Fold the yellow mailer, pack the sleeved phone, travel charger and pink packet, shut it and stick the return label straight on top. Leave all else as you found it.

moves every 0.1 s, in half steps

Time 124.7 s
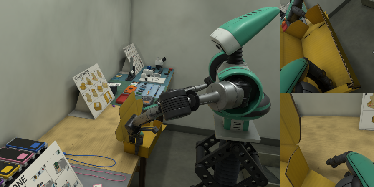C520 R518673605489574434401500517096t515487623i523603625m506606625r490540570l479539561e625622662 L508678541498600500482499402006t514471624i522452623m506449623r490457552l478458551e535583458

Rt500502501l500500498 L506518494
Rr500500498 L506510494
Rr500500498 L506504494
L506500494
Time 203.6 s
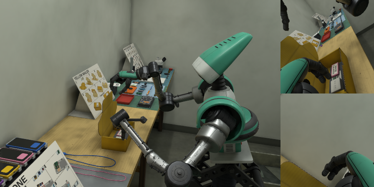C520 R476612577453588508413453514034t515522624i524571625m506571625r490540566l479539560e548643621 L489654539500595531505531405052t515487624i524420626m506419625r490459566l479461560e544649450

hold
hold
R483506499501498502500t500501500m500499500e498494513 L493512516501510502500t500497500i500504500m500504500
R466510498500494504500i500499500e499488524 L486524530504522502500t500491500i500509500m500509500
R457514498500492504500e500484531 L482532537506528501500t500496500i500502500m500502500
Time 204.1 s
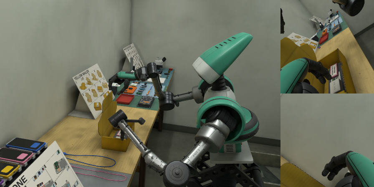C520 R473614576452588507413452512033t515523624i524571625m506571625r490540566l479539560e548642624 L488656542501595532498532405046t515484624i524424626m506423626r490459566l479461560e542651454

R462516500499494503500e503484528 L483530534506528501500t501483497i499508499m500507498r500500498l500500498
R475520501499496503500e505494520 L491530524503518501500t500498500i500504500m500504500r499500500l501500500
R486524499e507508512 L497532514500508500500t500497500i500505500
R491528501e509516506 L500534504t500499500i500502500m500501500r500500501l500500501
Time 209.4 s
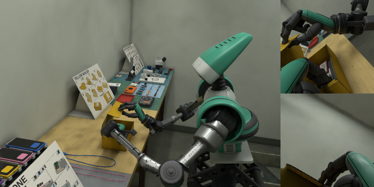C520 R482640574400503500497400501000t515539624i524551624m507553625r490543556l478541551e582668642 L486670547505594533485534407004t514464624i524445626m504445625r490457556l478458551e540656461

Ri496487494
hold
R494510499499500491500t502519492i499492497m499488494 Lt502481493i498511496m501509495
R494506499500500488500t501500500i501500500m500499500 Lt501500500i500501500m500501500
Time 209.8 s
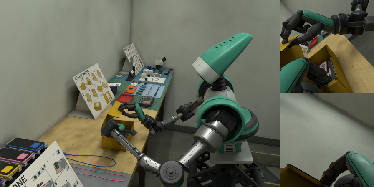C520 R482640574400503500497400501000t514539624i522552625m507553625r490543556l478541551e582668642 L486670547505594533485534407004t514464624i524445626m504445625r490457556l478458551e540656461

R494498499501500486500t500499500i501501500m500501500 L500498500t500501500i500499500m500499500
R494492499501502486500t500499500i500502500m499502500 Lt500501500i499498500m499498500
R493482500500502484500t500498500i500502500m499502500 Lt500501499i500498499m499498499
R490478499500502481500t500497500m500502500 L500498500t500502500i500498500m499498500
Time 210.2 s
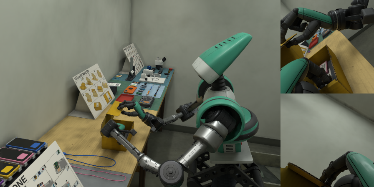C520 R481638574401512501488401500004t514538624i524556625m507557626r490543556l478541551e582668642 L486670547506594534485534407009t514467624i524443626m503443625r490457556l478458551e540656461

R497474499499502479500t500492500i500508499m500509499r500498504l500500502 L500490500t501508500i500489499m501492500r500502504l501502502
R510474501499502479500t501487500i500515499m500515498r500499503l500499503 L498476501t501512500i500485499m502487500r500501503l500501502
R527476502500502481500t501488500i500518499m499515499r500498507l501498506 L499462498t501509500i500488499r500502507l501502506
R545478505500502484500i499515499m499508500r500500504l500499503 L499452498i500494500m502493500r500500504l500500504
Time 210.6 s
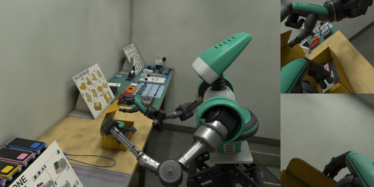C520 R482635574403524502476403501024t515528624i524567625m507568624r490542559l478541553e582668643 L486667547506594534485534407029t515476624i524431625m504433625r490458559l478459553e539655461

R551484514500500481500i499509499m500501501r500500504 L498454492503494498500r500500504l500501502
R543488528501498476500i500498501r500500502l500500502 L497464483508482490500r500500502l500500502
R529492543503494470500t500499500i501494501r500500502e520462556 L496476474511472484500i500501500r500500502
R518496557502490466500e523442573 L496484470512466481500
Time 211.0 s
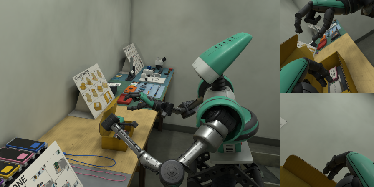C520 R491632579409541501459409500035t515523624i523575625m507571625r490541564l478540557e586664650 L485658544507592539497539408035t515478624i524428625m506429625r490459564l478460557e541654458

R511500568503486463500r500499501l500500502e532424583 L496488470512466481500r500501501l500500502
R509502572503486463500i500499500r500499501e540414581 L496490470512466481500r500501501
R508502575504486460500 L496490470513466483500
R507502573504486460500r500499501l501500501 L496490470513466483500r500500501l501501501
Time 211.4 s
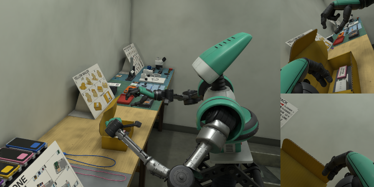C520 R494633593422563494438422492034t515522624i524572625m507571625r490541565l478540559e593647666 L484655539508587548524545414035t515478624i524429625m506429625r490460565l478460559e548654450

R506502567504486460500 L496490470512466481500r500500501
R503502559502486461500r500500501 L496490470512466481500
R500500547495490468500 L496490470512466481500
R498502539482498478500 L496492470513466483500e540484462
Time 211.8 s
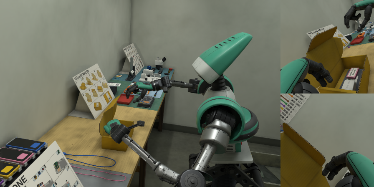C520 R495634605441580488421440485034t515522624i524572625m507571625r490540566l479540560e601632674 L483653533507582558550547427035t515478624i524429625m506429625r490460566l479461560e556653443

R495506531472504484500 L493490474513466483500
R493508530466510490500 L494490478513466483500
R487510529463512492500 L491488482515468482500
R483512527462514495500 L489490486516470481500
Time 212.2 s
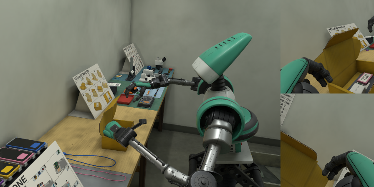C520 R494635610447581475417445499034t515522624i524572625m507571625r490540566l479540560e606629675 L482651529502576565568546443035t515478624i524429625m506429625r490460566l479461560e563649437

R483512522462514495500 L484492489521470480500
R484512519462514495500 L483492492521472480500
R484512517462512495500 L480490494521472480500
R484510517462512495500 L480490498521472480500
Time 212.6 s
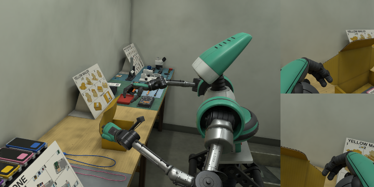C520 R491637614447574459416451521034t515522624i524572625m507571625r490540566l479540560e607631675 L478649527498566575584542465035t515478624i524429625m506429625r490460566l479461560e566648435

R486510516462514495500 L479492501522472482500
R486510516462514495500e502512496 L480490503523472481500
R485512514464514494500e503512498 L478490502523472481500
R485510514464512494500e500516496 L479490504522472479500
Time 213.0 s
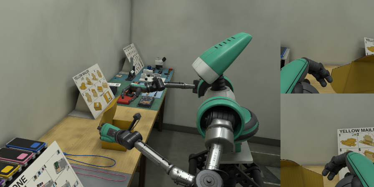C520 R487639617444561444417464543034t515522624i524572625m507571625r490540566l479540560e608633674 L473646528490553584595531492035t515478624i524429625m506429625r490460566l479461560e567646434

R485510514462512495500 L479490504521472480500
R486510516462514495500 L479490504521472480500
R488510515462514495500 L480490505522472479500
R487512513464514494500 L480490505522470479500
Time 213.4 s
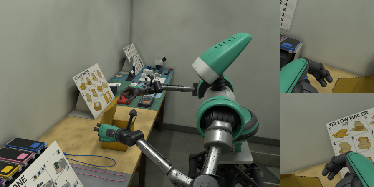C520 R484641620441547434421481558034t515522624i524572625m507571625r490540566l479540560e608639673 L468644528480542589598517514035t515478624i524429625m506429625r490460566l479461560e566656440

R487512513462512495500 L480490505521470480500
R485512514462514495500 L480490505522472482500
R489510509472510496500 L484492505517478485500
R493504504485506498500 L492494502509488492500
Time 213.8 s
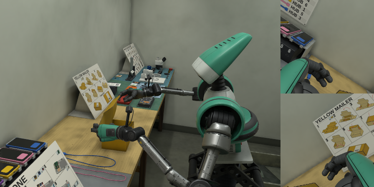C520 R481643622437532430426499567034t515522624i524572625m507571625r490540566l479540560e608645670 L464642529468532589594501534035t515478624i524429625m506429625r490460566l479461560e565667451

hold
hold
hold
hold
hold
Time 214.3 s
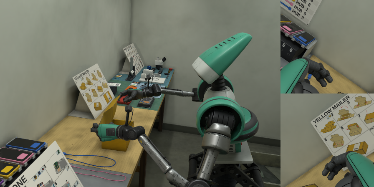C520 R481643622436531430426501567034t515522624i524572625m507571625r490540566l479540560e608646669 L464641529467531589594500535035t515478624i524429625m506429625r490460566l479461560e565668452

Re499516491
R502498499e498540478
Re498558466
R500498500e496564458
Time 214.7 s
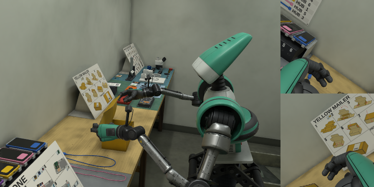C520 R481643622436531430426501567034t515522624i524572625m507571625r490540566l479540560e607652666 L464641529467531589594500535035t515478624i524429625m506429625r490460566l479461560e565668452

R498498501501500502500e492564453
Re491558451
hold
hold
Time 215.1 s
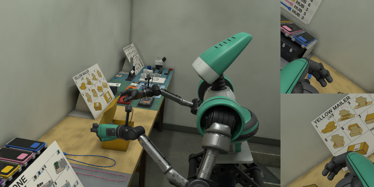C520 R481643622436531430426500567034t515522624i524572625m507571625r490540566l479540560e606663658 L464641529467531589594500535035t515478624i524429625m506429625r490460566l479461560e565667452

hold
hold
R490506483500504500500 L501508521500494500500
R477512467500506500500 L501514539500490500500
R470514459 L498514546500492500500
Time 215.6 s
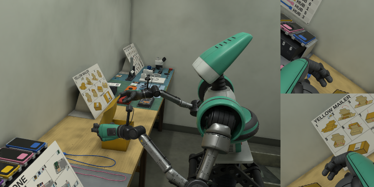C520 R479644619435531431427500569034t515522624i524572625m507571625r490540566l479540560e603666654 L464643533464531588592500538035t515478624i524429625m506429625r490460566l479461560e565671456

R470512467500502500500 L492510540500496500500
R473512472 L489512535e482510528
R477510474 L488510533e484508524
R485506483 L492506521
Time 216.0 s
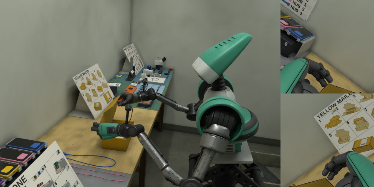C520 R473647613434531431428501569034t515522624i524572625m507571625r490540566l479540560e597670649 L461645540462531587592500540035t515478624i524429625m506429625r490460566l479461560e561673463

hold
hold
hold
hold
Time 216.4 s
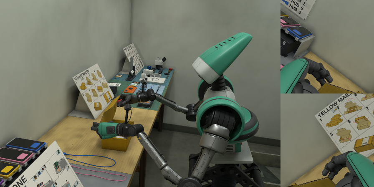C520 R473647612434531431428500569034t515522624i524572625m507571625r490540566l479540560e596670648 L461646541462531587592500540035t515478624i524429625m506429625r490460566l479461560e561674464

R500500500t500502500i500498500m500497500 Lt500498500i500502500m500503500
Rt500504500i500496500m500495500 Lt500496500i500504500m500505500
Rt500504500m500495500
Rt500504500i500496500m500495500 Lt500497500i500504500m500505500
Rt500504500i500496500m500495500 Lt500497500i500504500m500505500
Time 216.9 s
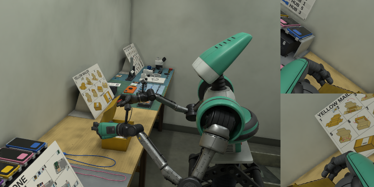C520 R473647612434531431428500569025t515526624i524568625m507566625r490540566l479540560e596670648 L461646541462531587592500540026t515475624i524433625m506434625r490460566l479461560e561674464

Rt500504500i500496500m500495500 Li500504500m500505500
Rt500504500i500496500m500495500 Lt500497500i500504500m500505500
Rt500504500i500496500m500495500 Lt500497500i500504500m500505500
Rt500504500i500496500m500495500 Lt500497500i500504500m500505500
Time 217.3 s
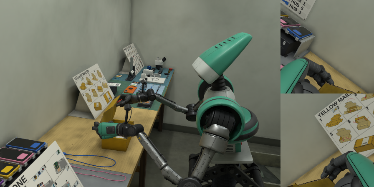C520 R473647612434531431428500569016t515531624i524563625m507560625r490540566l479540560e596670648 L461646541462531587592500540019t515472624i524437625m506440625r490460566l479461560e561674464

Rt500504500i500496500m500495500 Lt500497500i500504500m500505500
Rt499504500i500496500m500495500 Lt500496500i500504500m500505500
Rt499504500i500496500m500494500 Li500504500m500505500
Rt500504500i500496500 Lt500496500i500504500m500505499
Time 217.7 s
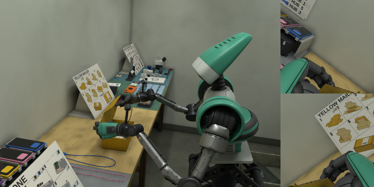C520 R472647612434531431428500569006t515535624i524558625m507554626r490540566l479540560e596670648 L461646541462531587592500540008t515468624i524443625m506446626r490460566l479461560e561674464

Rt500499500i500495500m500499499 Lt500496500i500504500m500501499
Rt500499500i500495500 Lt500498500i500505500
Ri500495500 Lt500499500i500502500m500501499
Rt501515495i498495497m499491496r500500499l500500499 Lt501487495i498505497m500509496r500500498l500499498
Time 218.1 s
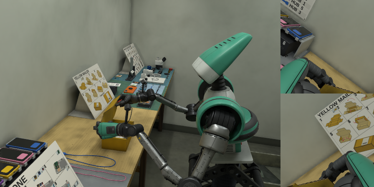C520 R473647612434531431428500569004t515535625i524553625m507554626r490540566l479540560e596670648 L461646541462531587592500540004t515466624i524447625m506446625r490460566l479461560e561674464

Rt503529488i497490495m498485493r500500497l500500497 Lt503473488i497511494m499515492r500500497l500500497
R502500499500502500500t505538480i496486492m497480489 Lt505464482i496515492m498519489l501500497
R506500501500508500500r500500497 L492498502500502500500t505466483i497513493r500500497l501500497
R508500502500514500500i496485492m498480488r500500497l501501498 L484500505i496513493m499519489r500500497
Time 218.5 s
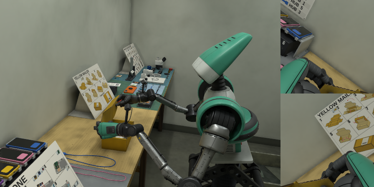C520 R473647612433531433429500571000t515539623i524551624m507552625r490540563l479540557e596671647 L461646542463531587592500539000t515462623i524450623m506448625r490460563l479461557e560673464

R511500503500516500500t505534482l501501498 L480500505500504500500l500500498
R512498500500518500500r500500497l501501498 L485498507500502500500i493512494r500500497l500500498
R513498494500522500500r500500497l500500498 L502498508500490500500t504466482l500500498
R516498488500528500500 L520500506500474500500
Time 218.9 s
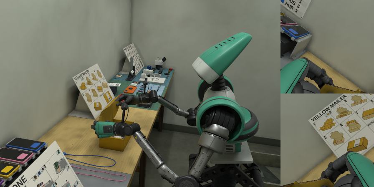C520 R475647612425531442439500579000t515539624i524550624m506552625r490540560l479541554e597675640 L458646543463531587592500539000t515462623i522450624m507448625r490460560l479461554e558673466

R520500483500530500500r500501497l500500498 L530500507500466500500t505468483i497515493r500499497l500499498
R520498479498530501500 L531500512500464500500
R515498474498530501500i495486493m498480487l500501498 L529500517500464500500e527530568
R511498472500530500500 L529500520500466500500e524524570
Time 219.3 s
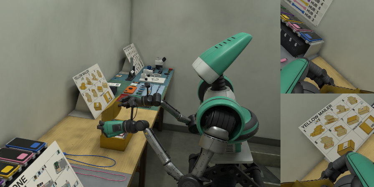C520 R478647610414531459457501590000t515540623i525551624m506552625r490541557l479541552e597682627 L463646544443532575580500561000t515461623i526450624m507449625r490459557l479460552e565681479

R509498469500526500500r499501499e485512446 L528498523500468500500i494513493m498519488r499499499l500499499e518520568
R508498467500524500500e481506465 L526498527500468500500e506512555
R507498465501522502500e475498482 L524498532501470502500e489502540
R503498463501520502500t504535481m498482490r500502499l500500499e471494492 L524498535501474502500i495514493m499516490r500498499e480496529
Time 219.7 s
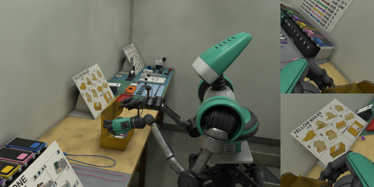C520 R480647605408532476475500597000t516538624i526550624m506550624r490542556l478542551e594683619 L467646547427532560564500577000t516462623i525450624m506451624r490458556l478459551e566683489

R500498462500516500500e470492493 L522498536500478500500e472492524
R499498463500512500500e472494489 L517498536500484500500e469490519
R499498472e483496492 L511498529i500516492e478492511
hold
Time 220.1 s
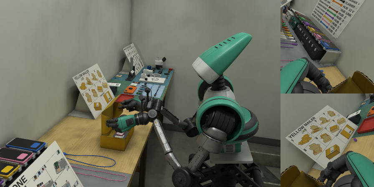C520 R480647602406531487487500599000t517538624i527551624m507551625r490543556l478542551e589682618 L469646551419532549552501585000t516462623i519448624m505449624r490457556l478459551e561681492

hold
R496500482i492484492m498483489 L505500516
Lt500468483i495515492
R496502486500490500500t501520492i495492496m499491495 L503500512t499483493i497508496m500509495
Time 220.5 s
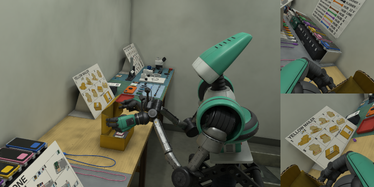C520 R480647602406531488488500599000t517538624i526552624m506551624r490543556l478542551e589682617 L470646551419532549552500586000t519462623i525448624m505449624r490457556l478459551e561681493

R496502490500486500500t501500500i501499500m500499500 L502500508503512501500t499500500i499500500m500501500
R497500495500482500500t500499500i501500500m501500500 L500498504501516502500t499501500i498499500m500499500
R498500501500482500500t500498500i501501500m500501500 L499498498500516500500t499502500i500499500m499499500
R499500510500482500500t499499499i500501499m500502499 L495498491500518500500t500501499i500499499m500498499
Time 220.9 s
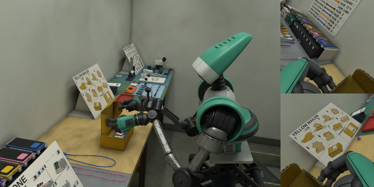C520 R480647601407531481480500598003t518535625i527554625m507552625r490543556l478542551e591682620 L469646551422532555557500582003t518464624i525445625m505447625r490457556l478459551e562681490

R498500515499478498500t499498499i501502499m500503500 L491500485500522500500t500502500i500499500m500497500
R496500524500472500500t499493500i500508500m500510501r500498504l500499503 L487500480500528500500t499508500i501491500m500489500r500502504l500500502
R496498528500468500500t498488501i499515500m500515501r500499503 L486500473500530500500t498512501i500484500m500486501l500501503
R505494532500472500500t498491500i497517500r500498507l501498506e531480570 L492494467500528500500t497509501i499483500r500502507l501502506e502482423
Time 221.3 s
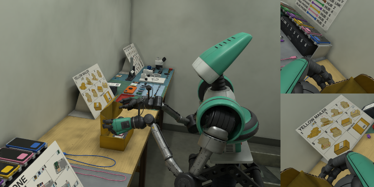C520 R479647605412531465463500593018t516529624i527562625m507562625r490542558l478541553e595680630 L467646548433532567571500570019t517471624i526437625m505437625r490458558l478459553e562680479

R522490531500478500500t499495500i497511500r500499504l501499503 L507490461500522500500i498491500m501493501r500500504e509480427
R534486529500484500500i497502501r500500504 L520486460502516499500i499500500r500500504l500500503e516482434
R536486525500488500500i499497501r500500502l500500502 L524486462502512499500m501499500r500500502l500500502
R529488520502482499500r500500502 L516488469498516501500r500500502l500500502
